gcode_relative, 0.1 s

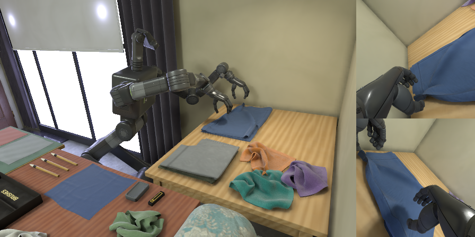R 545 58 866, 9 0 -100, 100 2 9, 48, tips 15 15 124, 21 78 125, 4 78 125, -12 79 122, -28 81 109. L 631 299 873, 9 -1 -100, -99 13 -9, 49, tips 15 -15 124, 21 -79 125, 4 -79 125, -13 -79 122, -28 -81 109. Base. Camera 694 -1288 1413, -28 88 -40, 96 27 -7

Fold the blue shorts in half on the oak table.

T1 G91 G1 X-5.3 Y-8.4 Z-5.1 A0.0 B0.6 C-1.9 S43.3
T1 M100 (index) 0.0 -1.9 0.0
T1 M100 (middle) 0.0 -2.2 0.0
T1 M100 (ring) 0.0 -1.7 0.0
T1 M100 (little) 0.0 -1.7 0.0
T2 G91 G1 X3.1 Y3.5 Z-3.7 A0.0 B0.4 C0.0 S42.8
T2 M100 (ring) 0.0 0.9 0.0
